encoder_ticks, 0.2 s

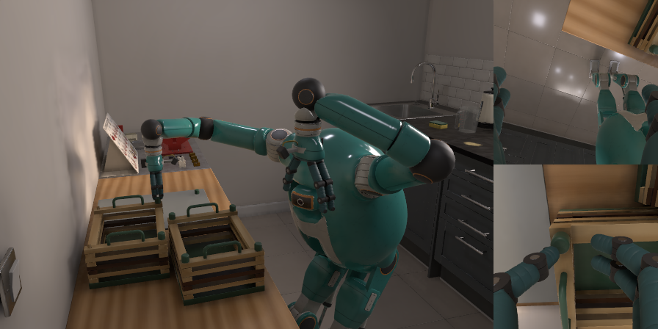R joints 94 83 -55 91 97 -100 -41, 526 -368 977, 0 1 -100, 29 96 1, 31, tips 0 -25 146, 12 23 146, -12 23 146. L joints 139 92 -77 103 -58 115 -41, 399 313 1169, 0 0 -100, 0 -100 0, 126, tips 0 75 145, 12 -74 147, -12 -74 147. Torso joints 412. Base. Camera 1004 1049 1552, -49 -81 -31, -85 52 -2
3120,2988,1417,3078,3153,910,1579,31,0,-25,146,12,23,146,-12,23,146,3635,3093,1174,3221,1388,3354,1580,126,0,75,145,12,-74,147,-12,-74,147,412,0,0,2048

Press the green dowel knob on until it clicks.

3095,3015,1423,3080,3161,930,1552,30,0,-24,146,12,22,146,-12,23,146,3634,3092,1174,3220,1388,3354,1580,126,0,75,145,12,-74,147,-12,-74,147,413,0,0,2048
